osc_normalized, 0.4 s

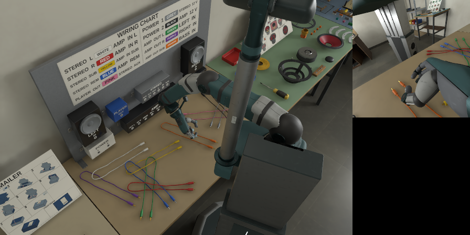R 217 369 105, 39 -68 -62, -92 -32 -23, 14, tips 18 26 107, 17 67 108, 6 43 74. Base. Camera -682 121 1326, 59 24 -77, 37 -93 0

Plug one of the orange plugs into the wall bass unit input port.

[0.005, -0.121, -0.183, -0.032, 0.342, 0.194, 0.70, 0.000, 0.000, 0.000, 0.000, 0.000, 0.000, 0.000, 0.000, 0.000, 0.000, 0.000, 0.000]
